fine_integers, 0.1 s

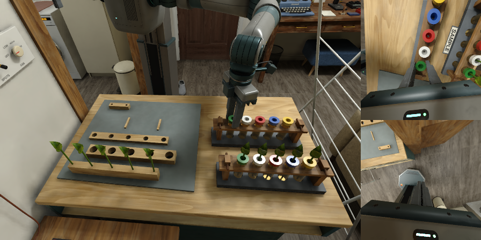R 373 -141 1260, 0 0 -100, 0 -100 0, 2. L 485 677 981, 0 0 -100, 74 67 0, 34. Base. Camera 998 744 1485, -62 -33 -71, -43 90 -5
37286,-14131,125952,31390,-26,-29,200,48542,67672,98133,-12745,-28704,26,3403,0,0,0

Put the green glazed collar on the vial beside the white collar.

37303,-14116,125950,31389,-26,-27,600,48548,67668,98080,-12746,-28707,28,4403,-2,-13,1
